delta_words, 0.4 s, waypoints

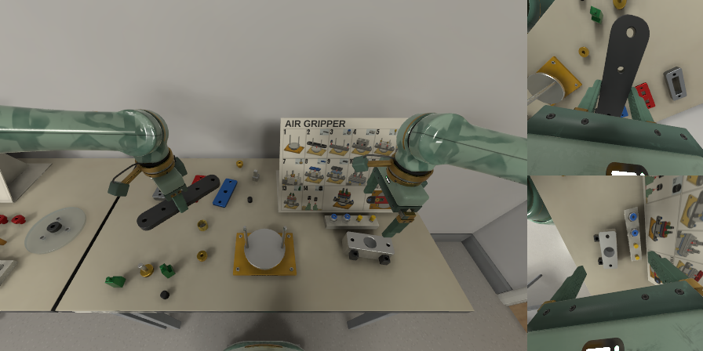R 271 415 267, 0 100 -1, -1 1 100, 110. L -218 430 303, 0 100 0, -67 1 74, 48. Base. Head 0 48. Camera 592, 0 74 67, 100 0 0

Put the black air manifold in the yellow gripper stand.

R right 0 L right 113 up 32 near 34 cw 25 close 10 B500500500
